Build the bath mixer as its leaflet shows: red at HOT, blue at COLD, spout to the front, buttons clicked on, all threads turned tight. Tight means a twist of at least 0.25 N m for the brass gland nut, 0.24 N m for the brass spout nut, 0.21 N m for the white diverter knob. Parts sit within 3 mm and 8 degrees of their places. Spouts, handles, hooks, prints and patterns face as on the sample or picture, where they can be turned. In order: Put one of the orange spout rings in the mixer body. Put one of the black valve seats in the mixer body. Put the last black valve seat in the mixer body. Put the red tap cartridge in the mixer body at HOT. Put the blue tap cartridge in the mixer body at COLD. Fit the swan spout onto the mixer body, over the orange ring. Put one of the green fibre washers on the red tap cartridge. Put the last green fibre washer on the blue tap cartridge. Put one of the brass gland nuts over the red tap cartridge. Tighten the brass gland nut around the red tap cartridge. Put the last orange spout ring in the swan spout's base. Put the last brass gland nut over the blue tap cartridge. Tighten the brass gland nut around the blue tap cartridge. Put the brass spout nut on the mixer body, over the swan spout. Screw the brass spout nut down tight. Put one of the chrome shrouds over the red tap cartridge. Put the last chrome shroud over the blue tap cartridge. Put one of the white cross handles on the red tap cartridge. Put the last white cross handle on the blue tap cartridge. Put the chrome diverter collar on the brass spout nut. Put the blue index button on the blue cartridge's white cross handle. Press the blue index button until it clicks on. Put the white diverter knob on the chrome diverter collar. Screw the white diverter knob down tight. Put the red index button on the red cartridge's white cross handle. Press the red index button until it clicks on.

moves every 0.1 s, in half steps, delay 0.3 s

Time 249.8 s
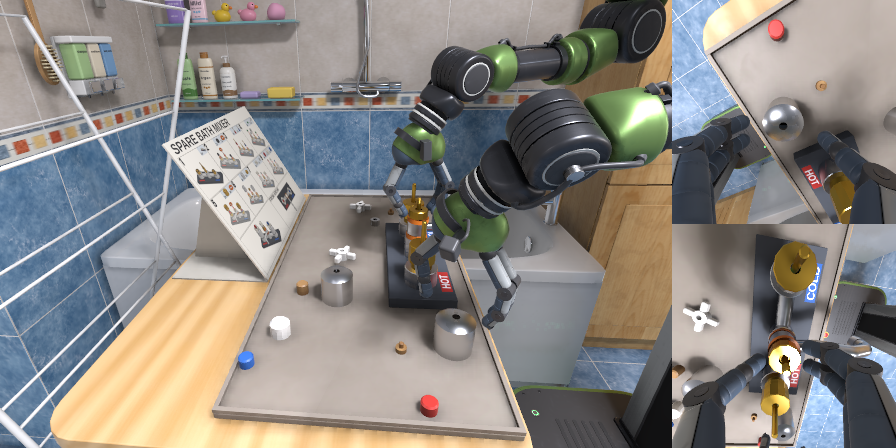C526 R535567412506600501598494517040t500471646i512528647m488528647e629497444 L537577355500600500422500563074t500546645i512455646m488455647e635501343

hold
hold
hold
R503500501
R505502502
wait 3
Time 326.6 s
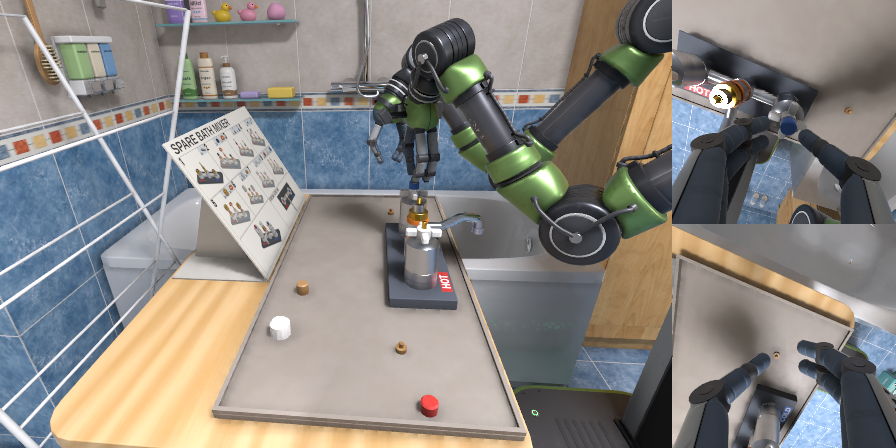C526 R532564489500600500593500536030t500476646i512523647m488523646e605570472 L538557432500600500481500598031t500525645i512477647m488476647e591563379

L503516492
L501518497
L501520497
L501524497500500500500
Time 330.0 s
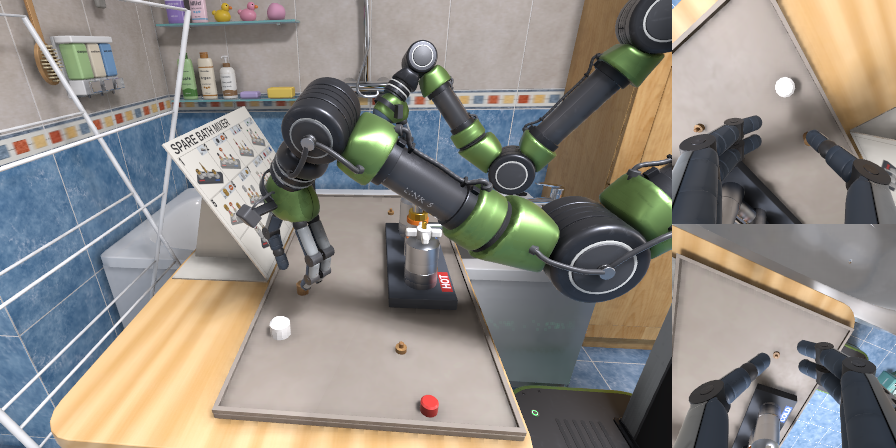C526 R532564488500600500593500536030t500476646i512523647m488523646e605570472 L479577368501600500426500567048t500533646i512468647m488468647e571555349

L496520495
hold
hold
hold
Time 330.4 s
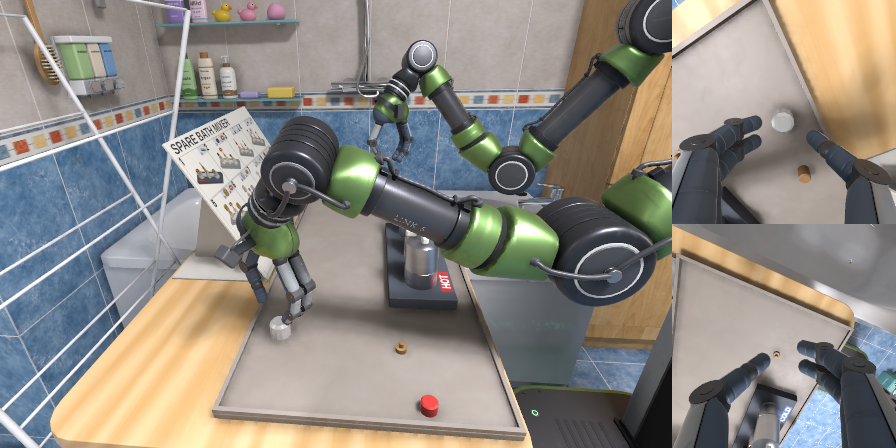C526 R532564488500600500593500536030t500476646i512523647m488523646e605570472 L475584364500600500422500563048t500533646i512468647m488468647e570554347

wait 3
L503498501
hold
L503498501
L503498501
hold
hold
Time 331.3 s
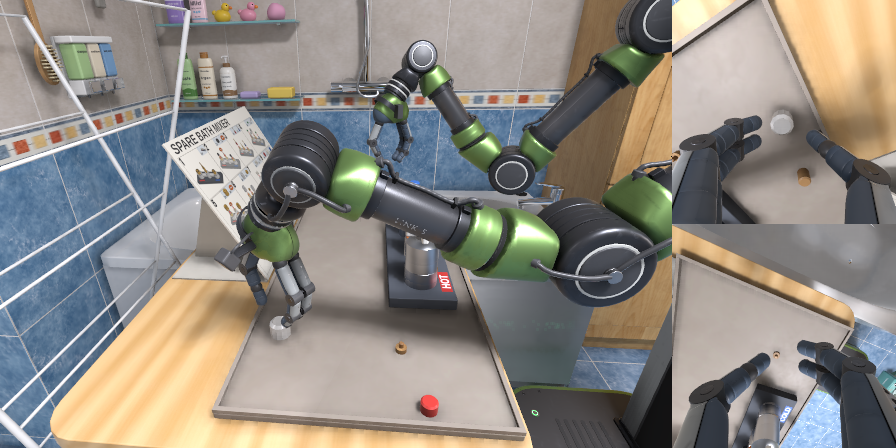C526 R532564488500600500593500536030t500476646i512523647m488523646e605570472 L474584364500600500422500563048t500533646i512468647m488468647e571555347

L502512499t500495500i500505500m500506500
L502524499
L504536499502498499500t500495500i500505500
L504540499t500495500i500505500m500506500
L504534499t500495500i500505500m500506500
L502526499500500500500t500495500i500505500m500506500
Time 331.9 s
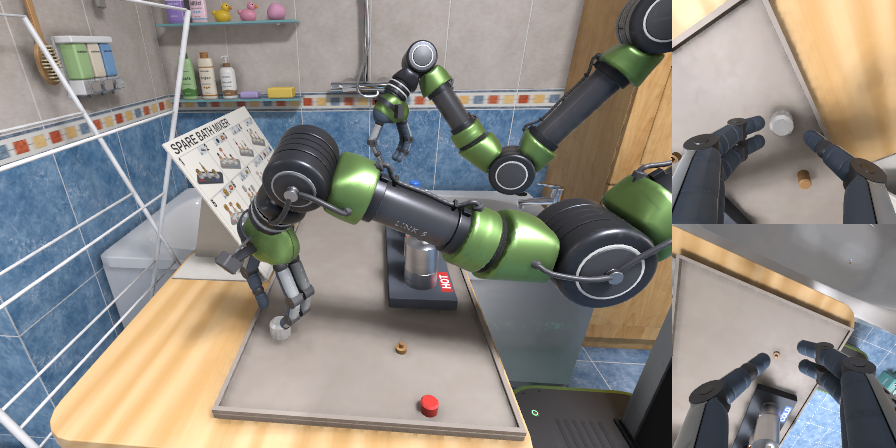C526 R532564488500600500593500536030t500476646i512523647m488523646e605570472 L474587364500600500422500563039t500529646i512472647m488473647e571555347

Lt500495500i500505500m500506500
Lt500495500i500505500m500506500
L502502499t500495500i500505500m500506500
Lt500499499i500501499m500502499
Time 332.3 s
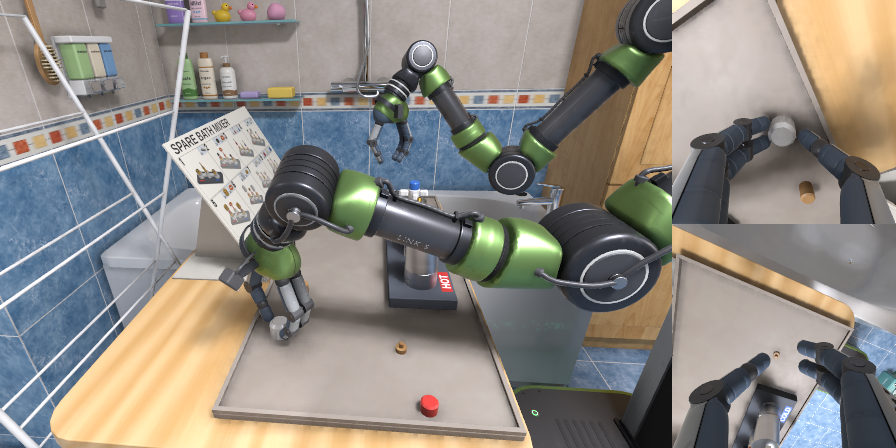C526 R532564488500600500593500536030t500476646i512523647m488523646e605570472 L475592364500600501422500562027t500523646i512478647m488480647e572556347

Lt500493497i500505498m500506497
Lt500486495i500509497m500510496
Lt500483493i500512496m500513495
Lt500484494
hold
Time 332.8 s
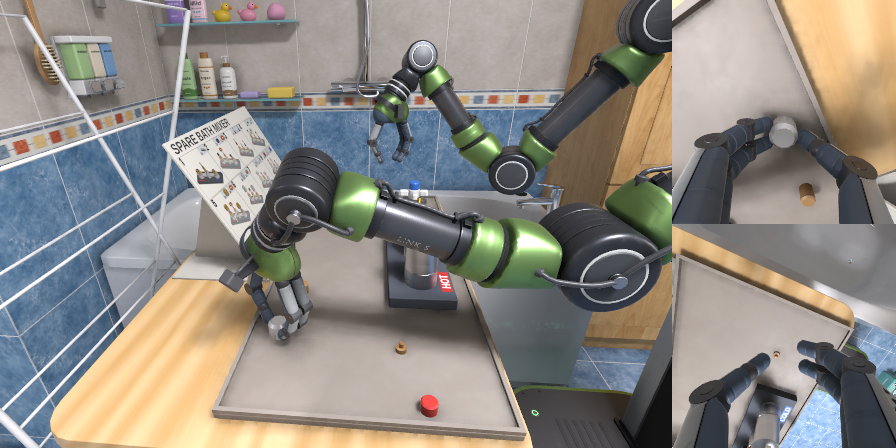C526 R532564488500600500593500536030t500476646i512523647m488523646e605570472 L475592364500600500422500563023t500521645i512480646m488482646e572556347

hold
L508476503
L514452509500502500500
L533424526500506500500
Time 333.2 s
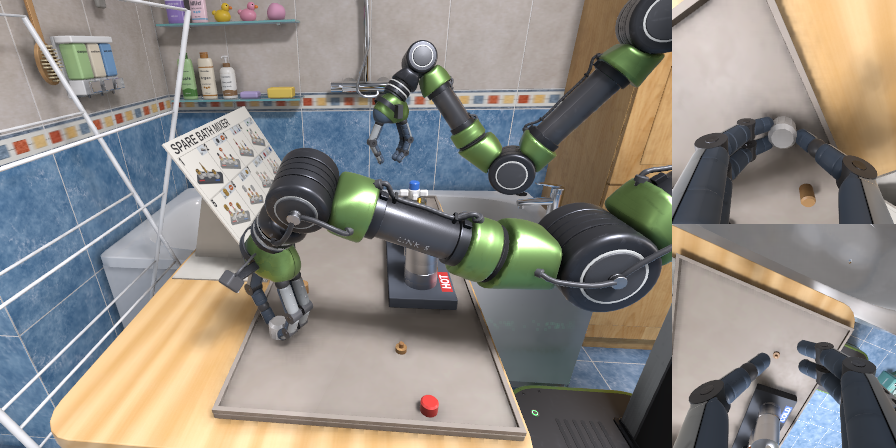C526 R532564488500600500593500536030t500476646i512523647m488523646e605570472 L475592364500600500422500563022t500520645i512480646m488482646e572556347

L555406543500510500500
L578402562500512500500
L595404575500514500500
L607412583500516500500
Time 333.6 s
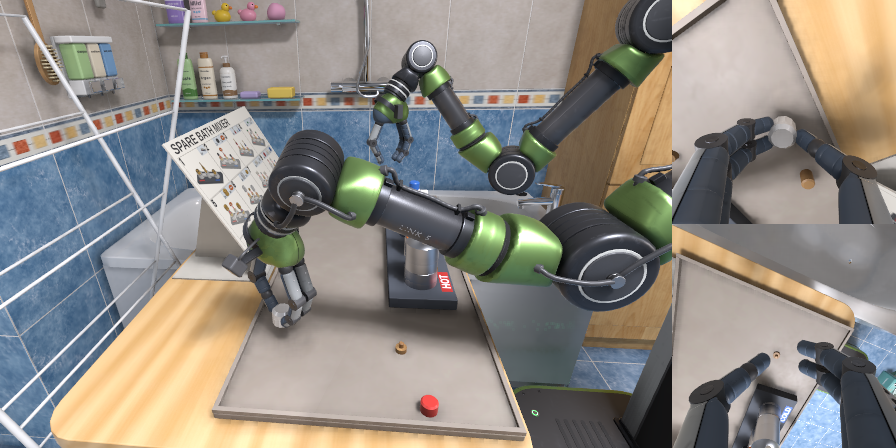C526 R532564488500600500593500536030t500476646i512523647m488523646e605570472 L478584367500600500423500564022t500520645i512480646m488482646e573557349

L612420585500516500500
L606436581500516500500
L594452571499514498500
L569478553501512497500
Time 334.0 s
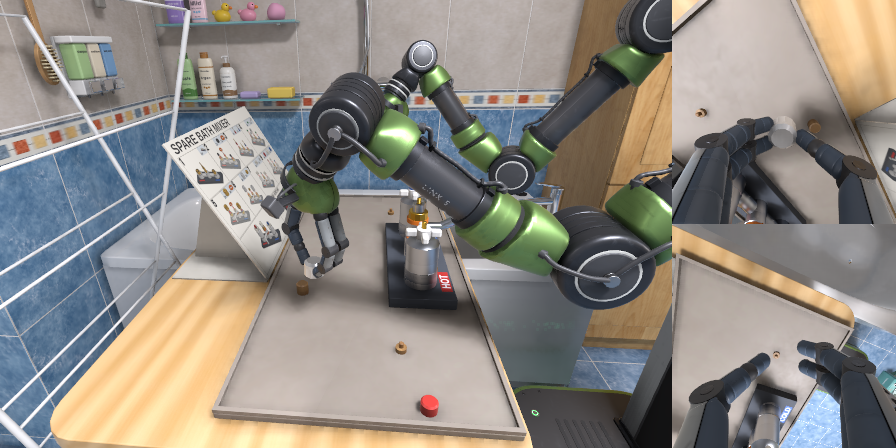C526 R532564488500600500593500536030t500476646i512523647m488523646e605570472 L493570379499600500428499570022t500520645i512480646m488482646e577561354

L544498532
L524508517
hold
hold
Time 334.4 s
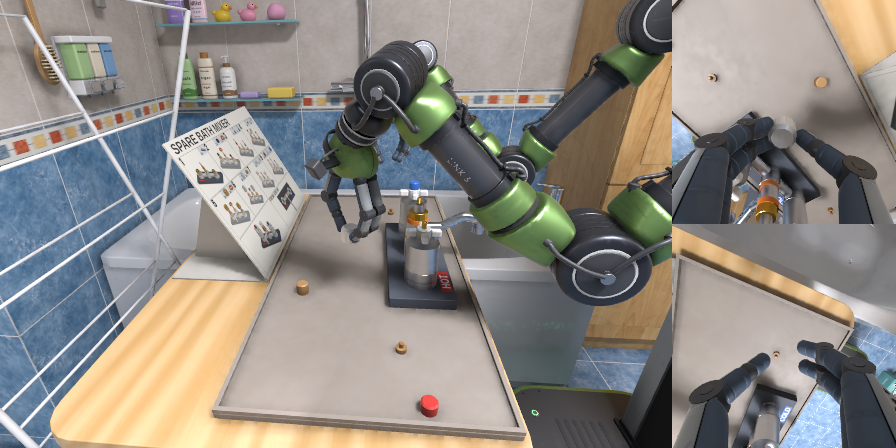C526 R532564488500600500593500536030t500476646i512523647m488523646e605570472 L504565388500600500433500574022t500520645i512480646m488482646e581563358

hold
hold
hold
hold
hold
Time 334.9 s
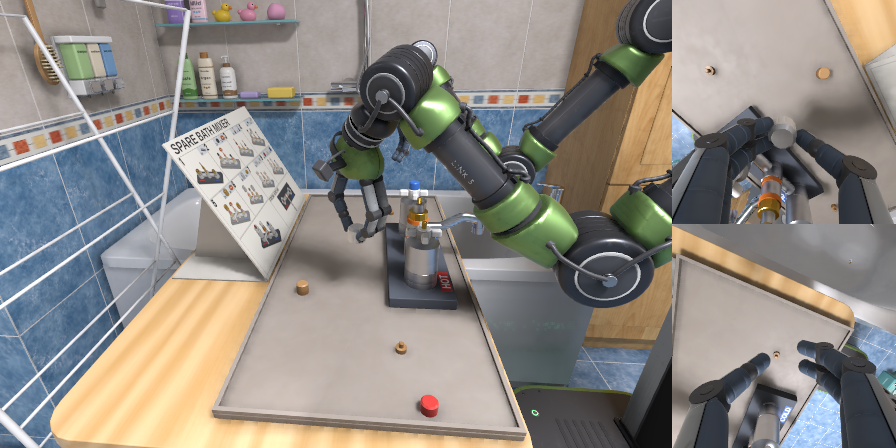C526 R532564488500600500593500536030t500476646i512523647m488523646e605570472 L506566389500600500434500575022t500520645i512480646m488482646e582564358

R502500499e504496499 L502500499e502496499
Re506492498 Le504492499
Re509488496 Le507488497
Re511486496 Le509486496
Re515484494 Le512482498
Re517480494 Le514480497
Re519478493 Le516478496
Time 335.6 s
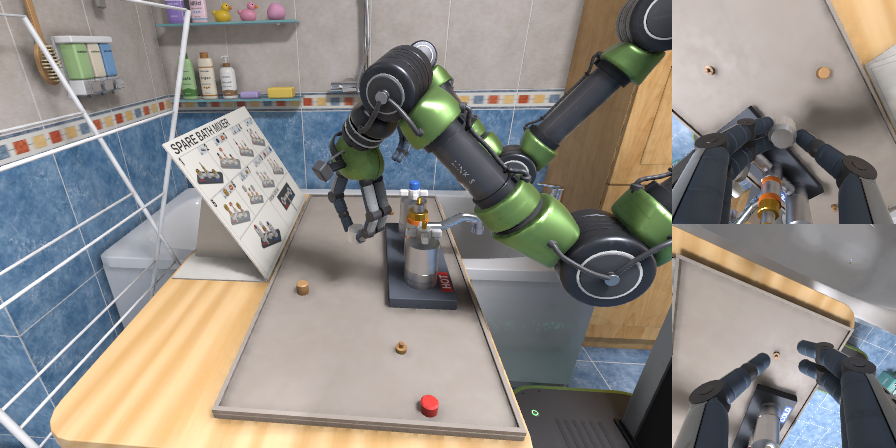C526 R532564489500600500593500536030t500476646i512523647m488523646e606569472 L506566389500600500434500575022t500520645i512480646m488482646e583563358

Re521474492 Le516474496
Re522472491 L501500497e518472495
Re524468491 Le519468495
Re524466491 Le519466495
